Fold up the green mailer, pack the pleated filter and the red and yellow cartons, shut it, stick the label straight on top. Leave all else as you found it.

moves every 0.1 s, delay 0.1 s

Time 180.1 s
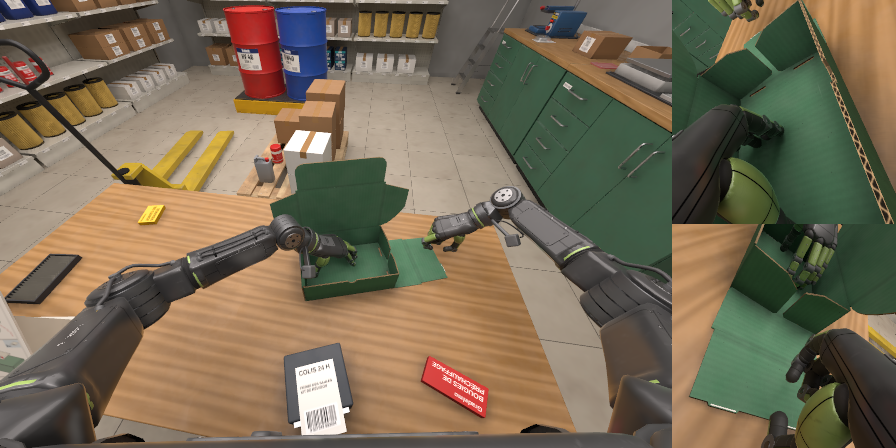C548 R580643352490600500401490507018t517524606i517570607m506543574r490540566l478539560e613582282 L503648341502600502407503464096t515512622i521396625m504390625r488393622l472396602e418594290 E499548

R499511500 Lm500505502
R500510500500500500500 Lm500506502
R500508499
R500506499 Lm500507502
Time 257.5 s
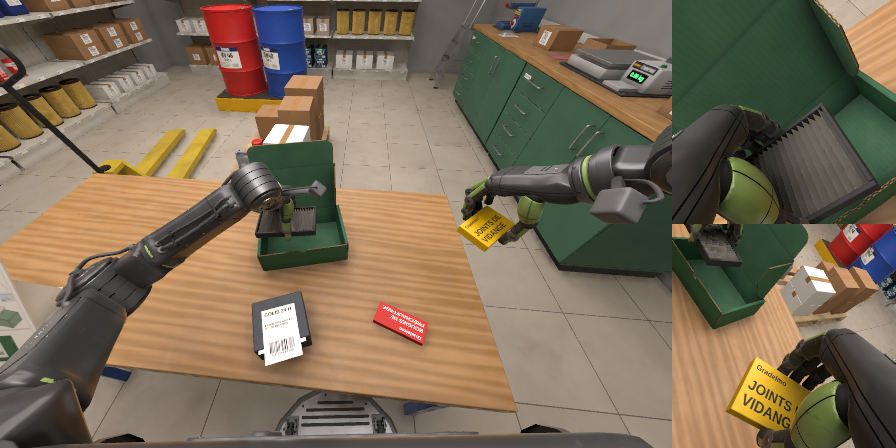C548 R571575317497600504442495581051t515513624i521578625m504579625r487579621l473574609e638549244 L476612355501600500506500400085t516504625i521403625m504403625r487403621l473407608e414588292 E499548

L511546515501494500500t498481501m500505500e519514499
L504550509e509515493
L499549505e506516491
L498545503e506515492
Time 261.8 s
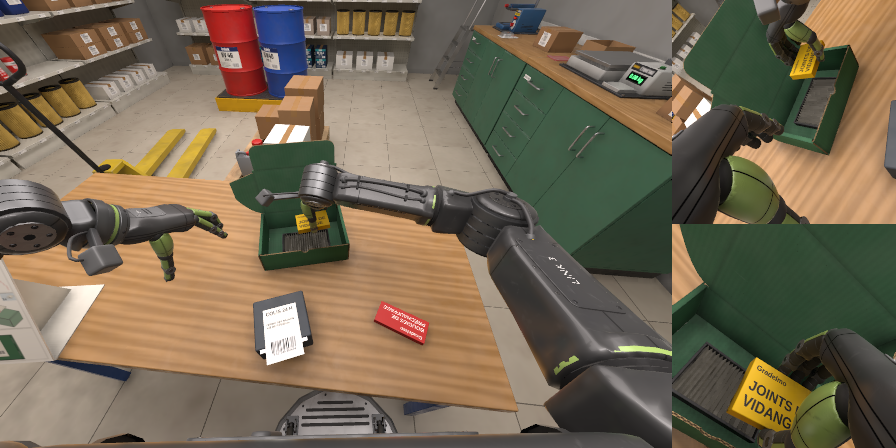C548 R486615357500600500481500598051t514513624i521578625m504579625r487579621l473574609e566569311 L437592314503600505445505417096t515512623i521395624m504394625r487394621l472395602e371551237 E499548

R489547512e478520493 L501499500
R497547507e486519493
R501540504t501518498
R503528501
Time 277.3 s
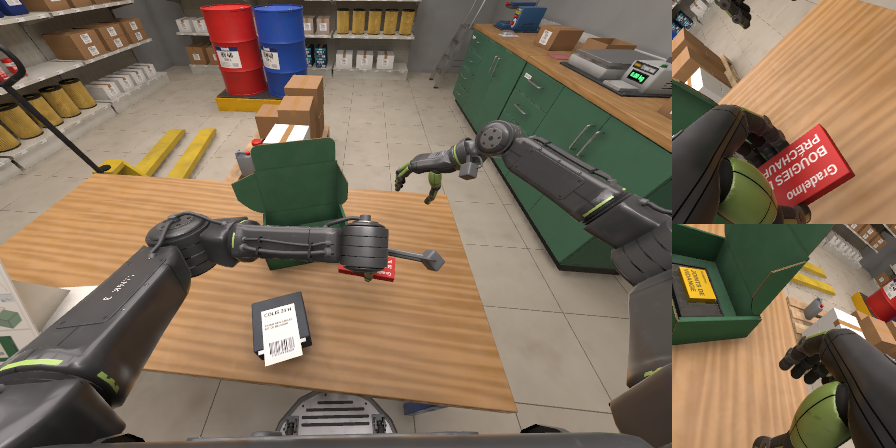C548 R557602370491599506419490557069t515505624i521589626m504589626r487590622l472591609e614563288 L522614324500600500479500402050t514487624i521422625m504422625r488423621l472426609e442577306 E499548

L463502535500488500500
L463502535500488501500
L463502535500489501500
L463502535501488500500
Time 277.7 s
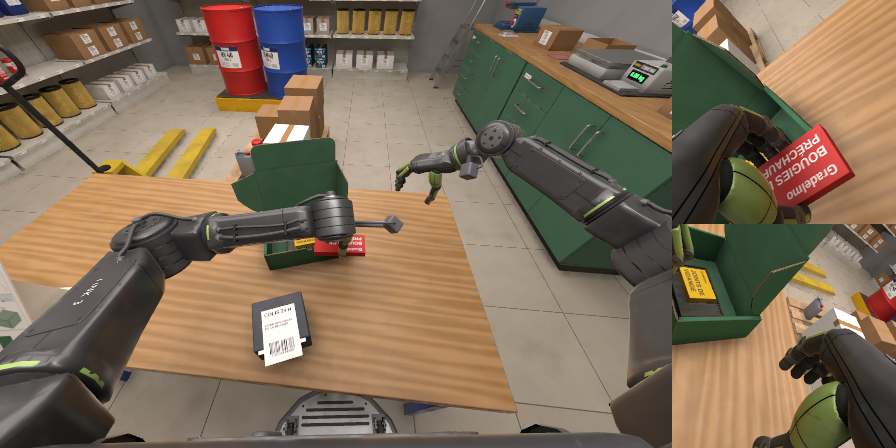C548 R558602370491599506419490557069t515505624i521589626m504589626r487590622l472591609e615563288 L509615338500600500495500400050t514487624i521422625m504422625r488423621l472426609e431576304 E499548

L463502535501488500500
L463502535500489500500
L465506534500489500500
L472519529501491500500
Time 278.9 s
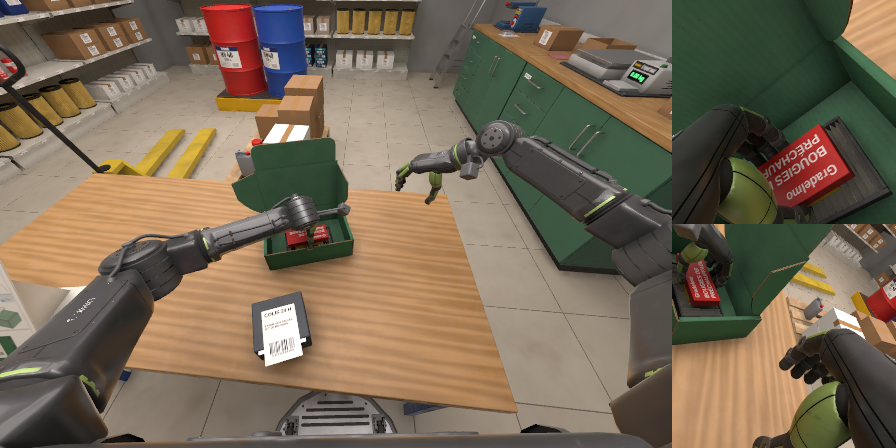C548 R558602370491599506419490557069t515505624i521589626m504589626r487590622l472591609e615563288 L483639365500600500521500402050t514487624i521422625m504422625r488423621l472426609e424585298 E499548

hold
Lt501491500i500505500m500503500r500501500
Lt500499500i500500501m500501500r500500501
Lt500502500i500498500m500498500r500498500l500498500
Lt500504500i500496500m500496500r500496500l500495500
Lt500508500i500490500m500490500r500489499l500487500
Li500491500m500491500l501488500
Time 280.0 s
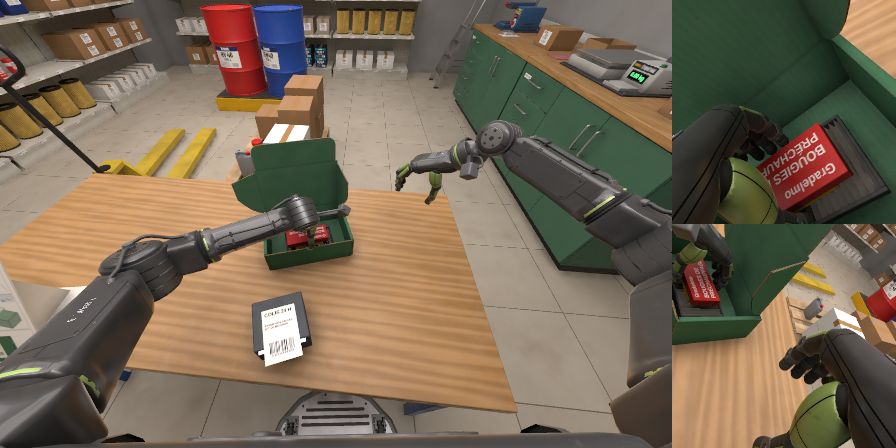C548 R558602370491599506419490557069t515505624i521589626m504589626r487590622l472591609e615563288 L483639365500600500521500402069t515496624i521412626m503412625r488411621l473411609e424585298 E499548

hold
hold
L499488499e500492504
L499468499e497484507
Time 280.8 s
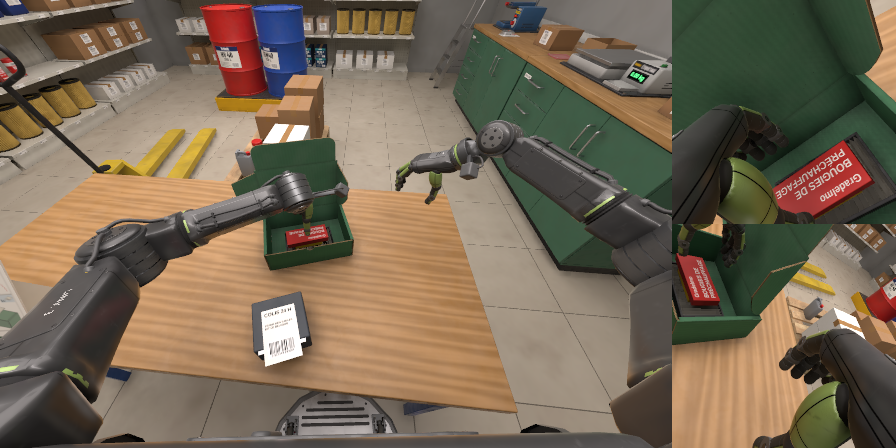C548 R558602370491599506419490557069t515505624i521589626m504589626r487590622l472591609e615563288 L481620364500600501519501402068t515495624i521412626m503411625r488412622l472410608e420577300 E499548

L460479478502514500500
L456482477502514499500
L454485479502511496500t500502500i500497500m500498500r500497500l500498499
L453486482501507491500e453487457
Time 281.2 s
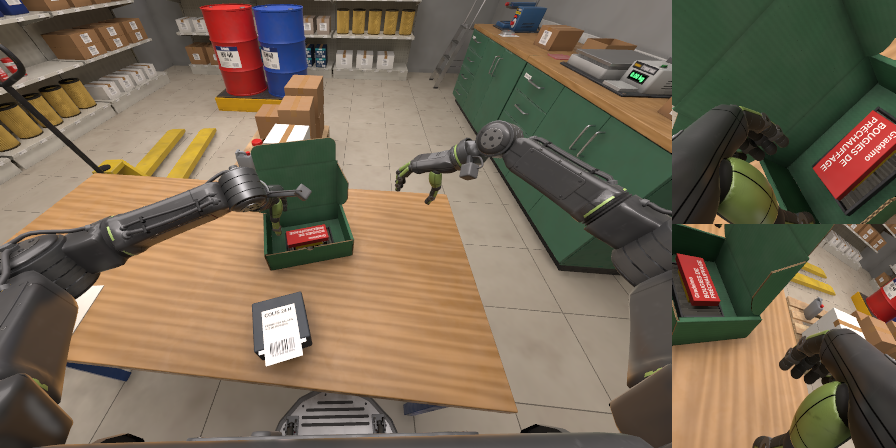C548 R558602370491599506419490557069t515505624i521589626m504589626r487590622l472591609e615563288 L467612356501600504502504400068t515495624i521412626m504411625r488412622l472410608e401572290 E499548

L455487487500502487500l500498500e459486456
L459488491500497485500
L461491493499495484500
L462492494499495483500
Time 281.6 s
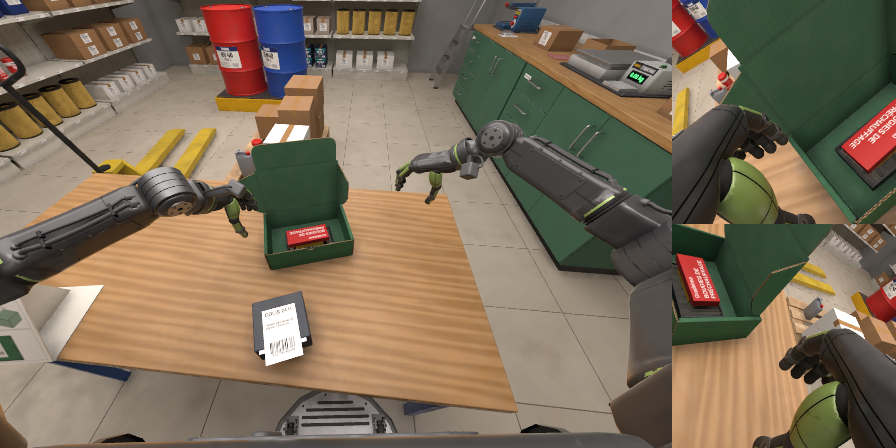C548 R558602370491599506419490557069t515505624i521589626m504589626r487590622l472591609e615563288 L447606350521598505500505400072t515497624i521409626m503410625r488409622l472407608e383566271 E499548

L462491495499494483500
L463491495499494484500
L471493496500496488500
L487496497500498494500
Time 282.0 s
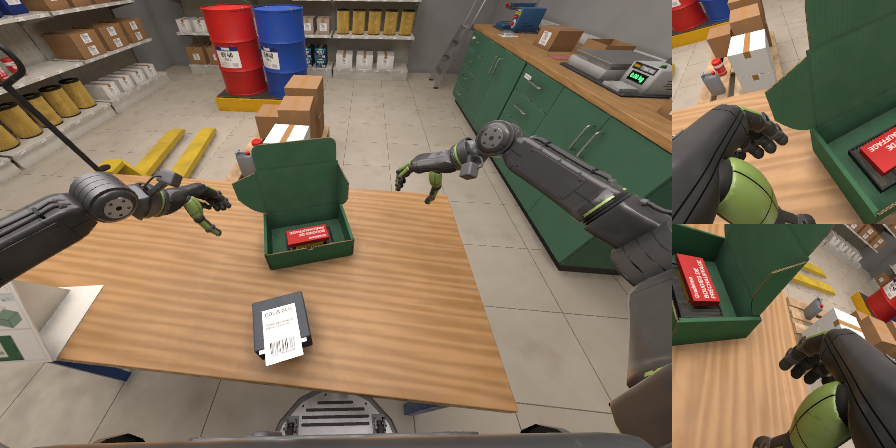C548 R558602370491599506419490557069t515505624i521589626m504589626r487590622l472591609e615563289 L431603348543590507509503400072t515497624i521409626m503410625r488409622l472407608e375562255 E499548

hold
hold
hold
L500499499
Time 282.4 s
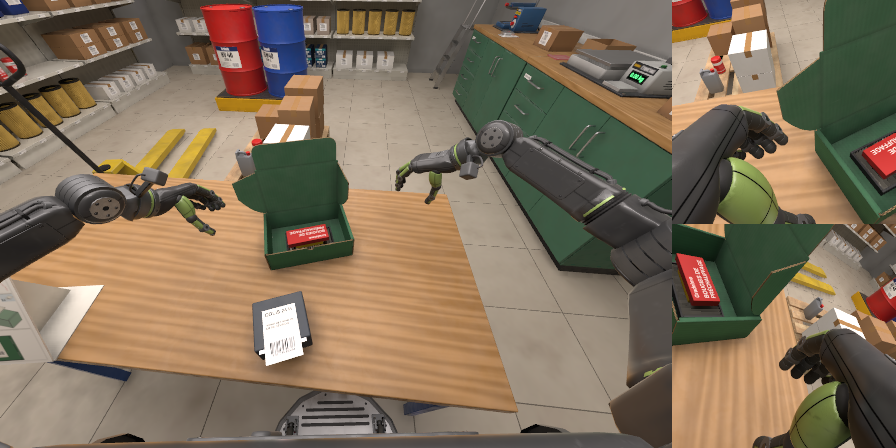C548 R558602371491599506419490557069t515505624i521589626m504589626r487590622l472591609e615563289 L430602348546589507510503401072t515497624i521409626m503410625r488409622l472407608e374561252 E499548

R490492499499502501500t500512500i500489500m500488500r500488500l500487501 L498499509501499498500
R473481500496507503500 L494499527501498494500
R460474501494510504500t500511500i500489500m500489500r500489500 L491500540500497490500
R456472501493512505500t500504500i500498500m500499500 L489500544500496489500
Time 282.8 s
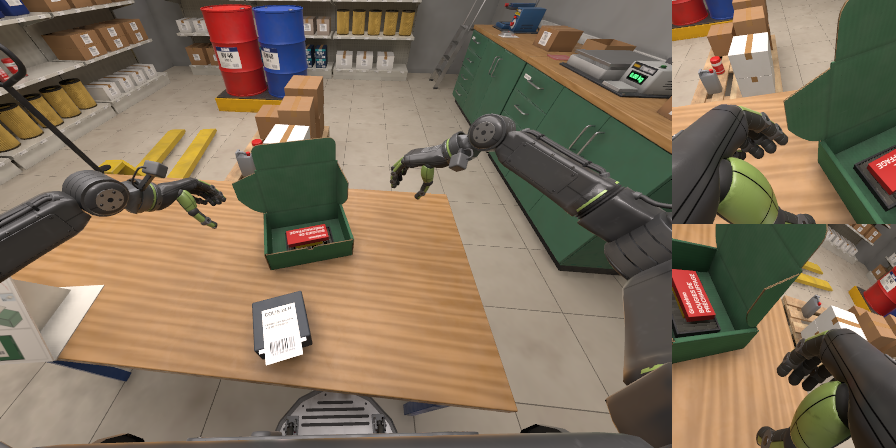C548 R550597371489599502423490563049t515515625i521579626m504578626r487579622l472579610e613561291 L428602356551586508512503401072t515497624i521409626m503410625r488409622l472407608e375563256 E499548

R457472500493512505500t501516498i500492499m500495499 L488499541501496490500
R458471499494511505500t500502499i500497499m500498499 L488499540501496490500e517511528
R458470499494511505500t501512498i500491499m500494499 L488498540501495489500e520510531
R458471499493511505500t499493501i500502501m500501501 L488499540501495490500e524510533
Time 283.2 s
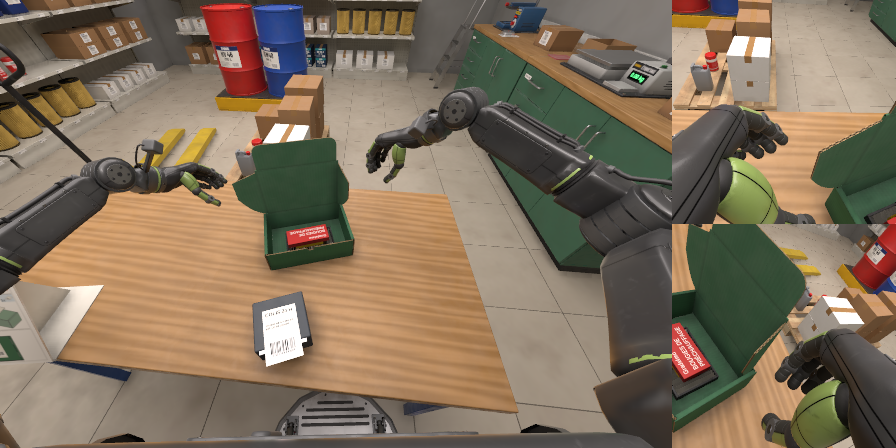C548 R531585371481598495436492576034t516524624i521573625m504574625r487576622l472578610e605556298 L423602375564576511517500402072t515497624i521409626m503410625r488409622l472407608e382568268 E499548

R458472500493512505500i500503501m500502501 L491500531501496492500
R458472500494512505500e471480515 L497499515
R458472500494511505500t500497500
R458470499494511505500
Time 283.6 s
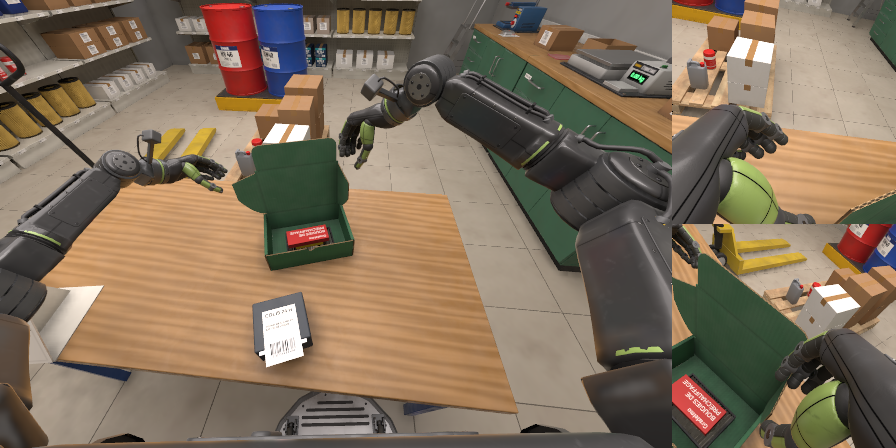C549 R514575371474596489448496585040t515519624i521575626m504575626r487576622l472578610e594549304 L420603385571569514521498402072t515497624i521409626m503410625r488409622l472407608e390572278 E499548

R458474503494512505500
R458477510494512506500
R461483519494511506500
R466489528494510505500
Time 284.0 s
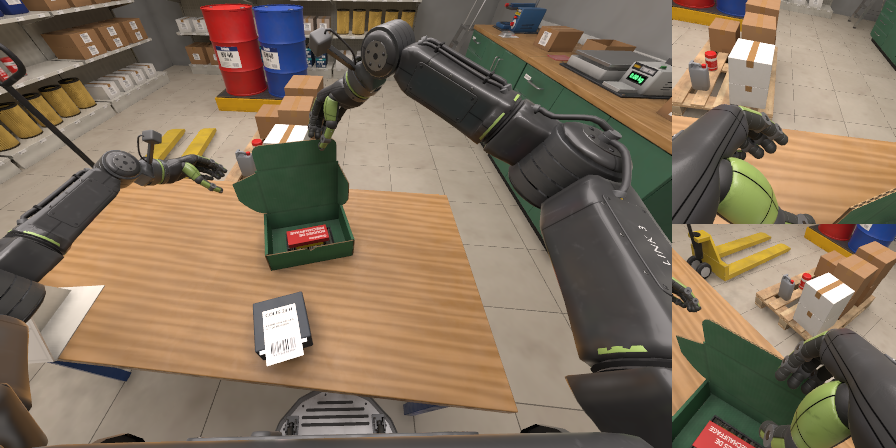C548 R492563374462591484466502594041t515519624i521575626m504575626r487576622l472578610e577542310 L420602386570570515522499402072t515497624i521409626m503410625r488409622l472407608e390572278 E499548

R470497530495509504500
R471508524496508503500e441494497
R474518515498506502500e451499495
R480525504e472509498
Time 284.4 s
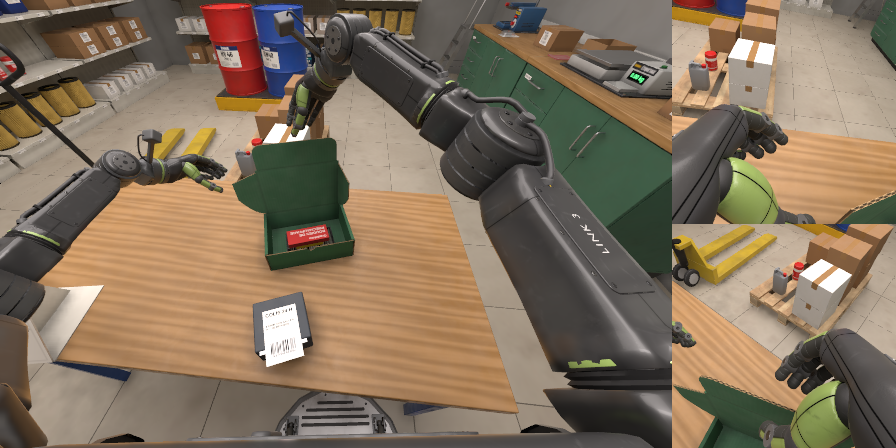C549 R478564386456588481477509597041t515519624i521575626m504575626r487576622l472578610e553538311 L421602385570570515522499402072t515497624i521409626m503410625r488409622l472407608e390571277 E499548

R483531496e489516500
R486533492
R485533491
R484534491
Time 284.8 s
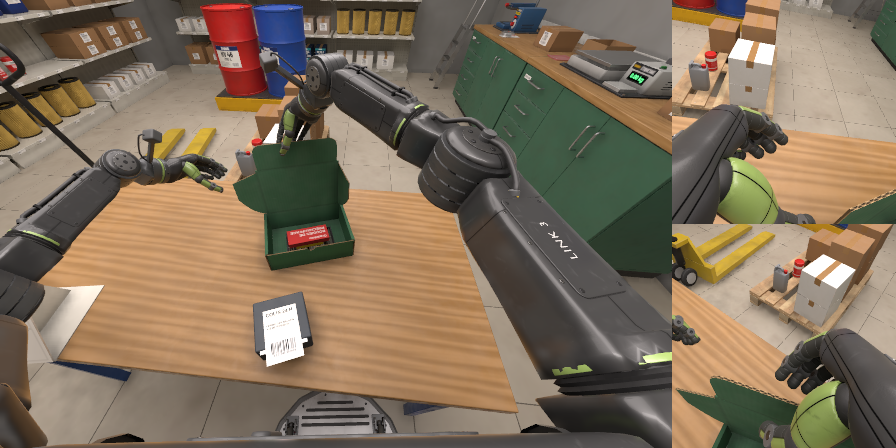C548 R470578385455588482479509597041t515519624i521575626m504575626r487576622l472578610e546543311 L421602385570570515522499402072t515497624i521409626m503410625r488409622l472407608e390572278 E499548

R485528492
R493514494
R500502497
hold
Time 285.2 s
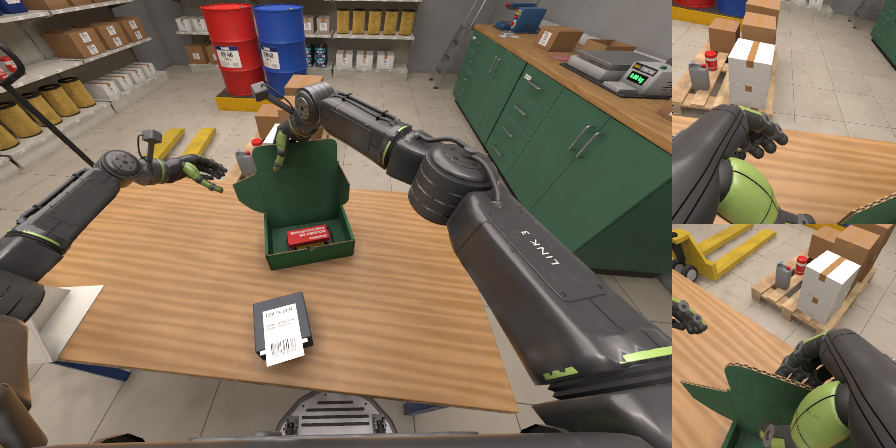C548 R465587383455588483479508597041t515519624i521575626m504575626r487576622l472578610e544549311 L421602385570570515522499402072t515497624i521409626m503410625r488409622l472407608e390572278 E499548

Rt500505500i500494500m500494500r500495500l500497500
hold
Rt500505500i500494500m500494500r500495500l500497500
Rt500504500i500494500m500494500r500495500l501496500
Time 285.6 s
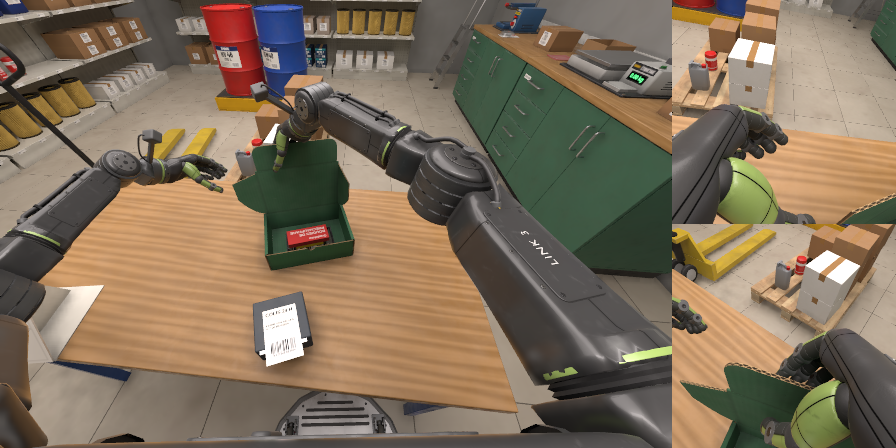C548 R465587383455588483479508597032t515523624i521570626m504570626r487572622l472575610e544549311 L421602386570570515522499402072t515497624i521409626m503410625r488409622l472407608e390572278 E499548

Rt500504500i500494500m500494500r500495500l501496500
Rt500504500i500494500m500494500r500495500l500496500
Rt500504500i500493500m500494500r500495500l500496500
Rt500504500i500494500m500494500r500495500l500495500
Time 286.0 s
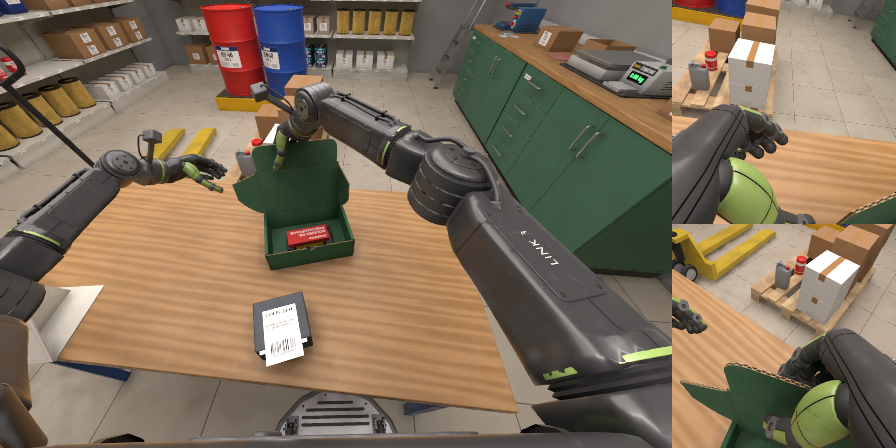C548 R465587383455588483479508597021t515527624i521563626m504563626r487566622l472571610e544549311 L421602386570570515522499402072t515497624i521409626m503410625r488409622l472407608e390572278 E499548

Rt500504500i500493499m500494499r500495500l500495500
Rt500504500i500493499m500494499r500495500l500494500
Rt500504500i500494500m500494500r500495500l500494500
Rt500505500i500496500m500495500r500494500l501494500
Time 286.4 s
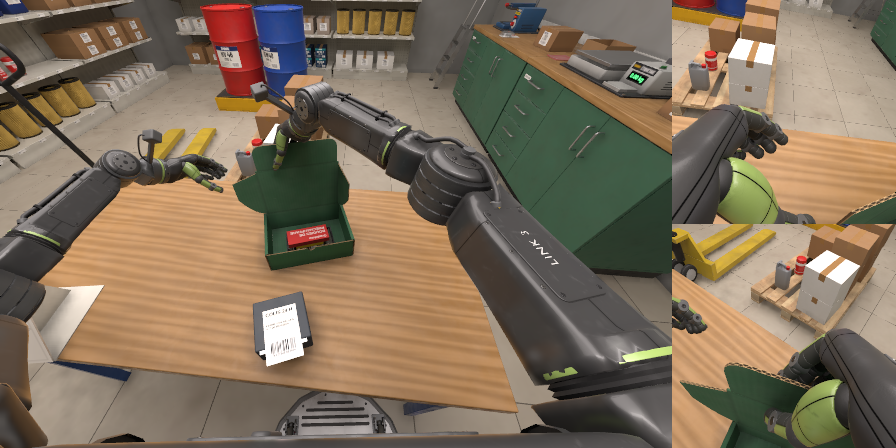C548 R465587383455588483479508597008t515532624i521554625m504556625r487560622l472564610e544549311 L421602386570570515522499402072t515497624i521409626m503410625r488409622l472407608e390572278 E499548

Rt500505500i500497500m500496500r500494500l501494500
Rt500505500m500499500r500494500l501494499
Rt500505500i500499500l500494499
Rt501511496i499494497m501496498r501494500l500492500
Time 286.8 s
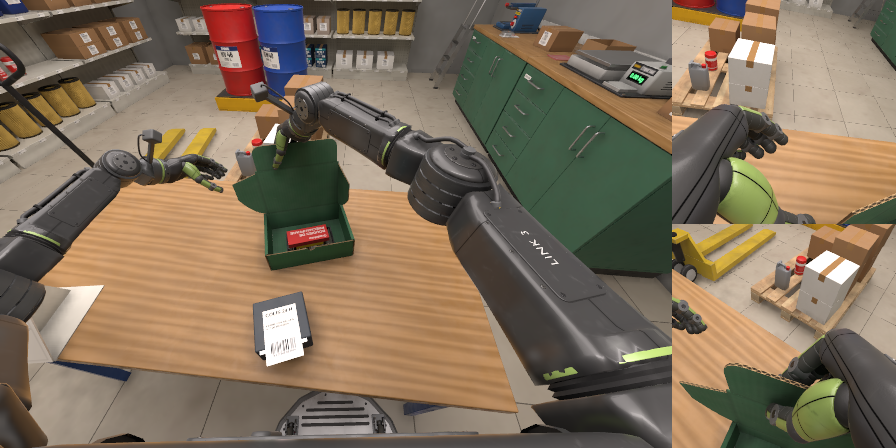C548 R465587383455588483479508597001t515536625i521552626m504552626r487553622l473557610e544549311 L421602386570570515522499402072t515497624i521409626m503410625r488409622l472407608e390572278 E499548

Rt503524489i498486494m501492496r501495498
Rt505536480i498480490m501488494r501493497
Rt505536480r501493496l501497499
Rt505536480i500480490l502497499
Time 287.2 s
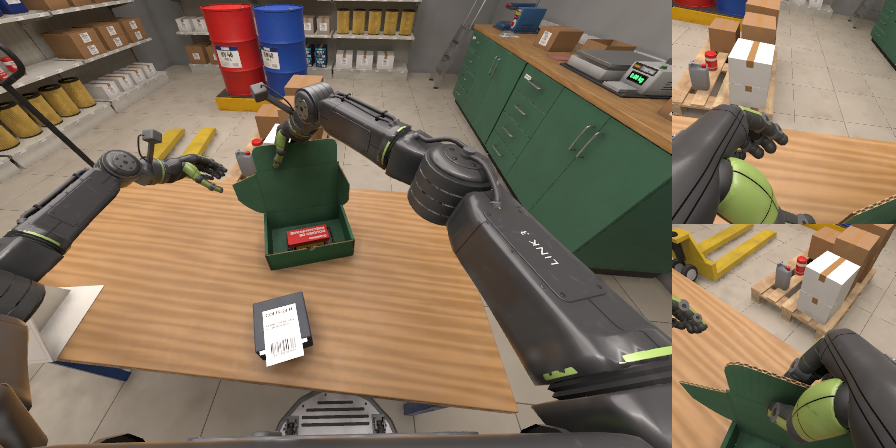C548 R465587383456588483478508597000t515538624i520550625m504551625r487551622l471551610e544549311 L421602385570570515522499402072t515497624i521409626m503410625r488409622l472407608e390572278 E499548

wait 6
R501501498
R501504498
R501505498
hold
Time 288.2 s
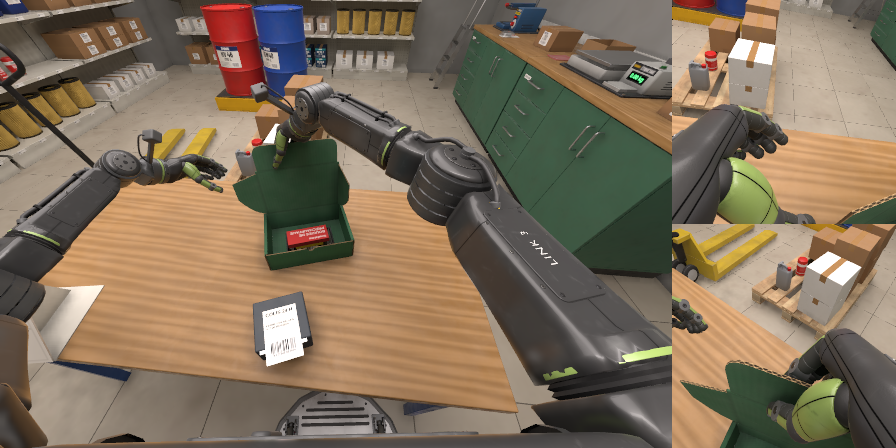C548 R465587384456588483478508597000t515538624i520550625m504550625r487550622l472550610e544549311 L421602386570570515522499402072t515497624i521409626m503410625r488409622l472407608e390572278 E499548

hold
R501505498
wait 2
L502498499
hold
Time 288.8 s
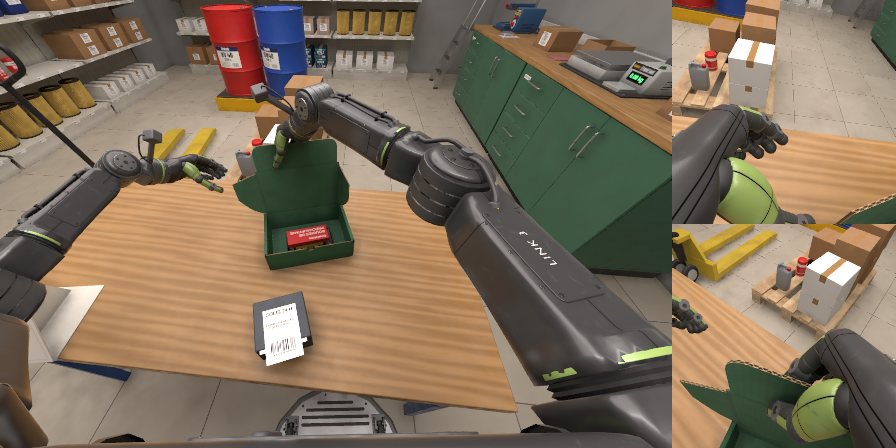C548 R465587384456588483478508597000t515538624i520549625m504550625r487550622l472550610e543549311 L421602386570570515522499402072t515497624i521409626m503410625r488409622l472407608e390572278 E499548

hold
hold
hold
Le504508502
Le508516503
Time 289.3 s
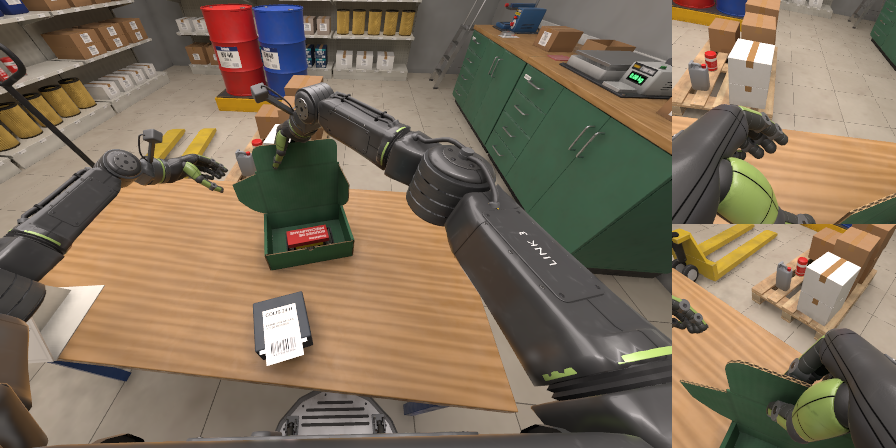C548 R465587384456588483478508597000t515538624i520549625m504550625r487550622l472550610e543549311 L421602386570570515522499402072t515497624i521409626m503410625r488409622l472407608e390572278 E499548

Le510519503
Rt504536481i499481491l501497499 Le510517503
Le511516504
Le513516505
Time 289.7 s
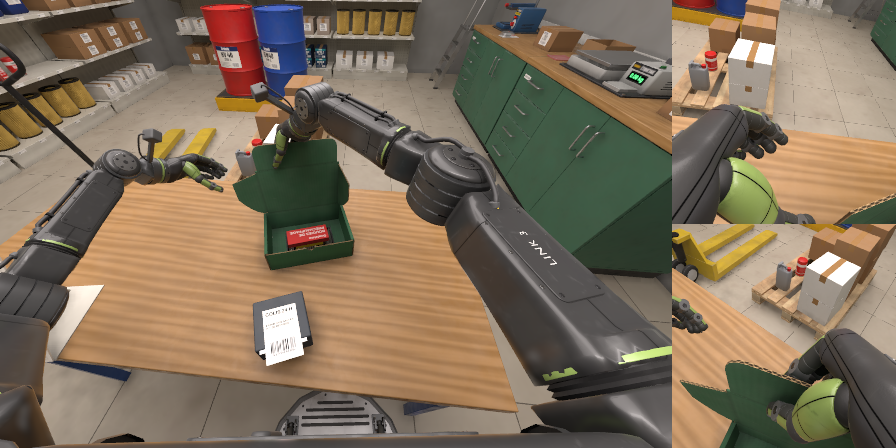C548 R465587384456588483478508597000t515538624i520549625m504550625r487550622l471549610e543549311 L421602386570570515522499402072t515497624i521409626m503410625r488409622l472407608e393578279 E499548

Le514516505
Le514515506
Le515514507
Le517513507
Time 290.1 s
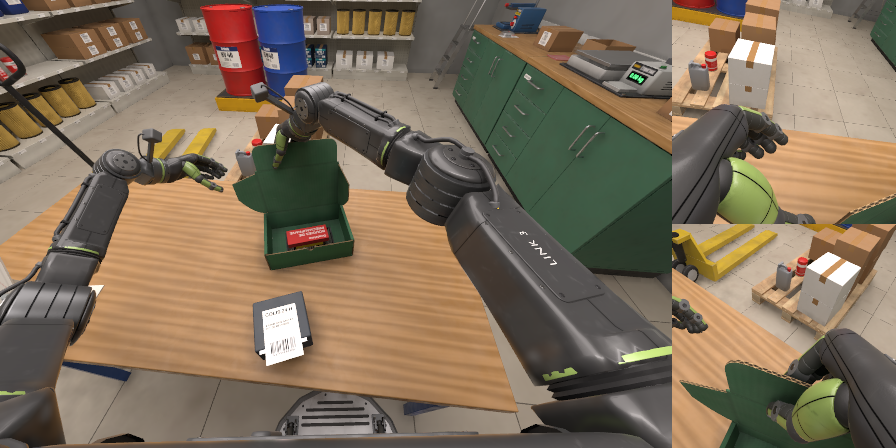C548 R465587384456588483478508597000t516538624i521549625m504550625r487550622l471549610e543549311 L421602386570570515522499402072t515497624i521409626m503410625r488409622l472407608e398585280 E499548

Le518512508
Ri498482491m501492496l502498499 L501499500
hold
L500498499
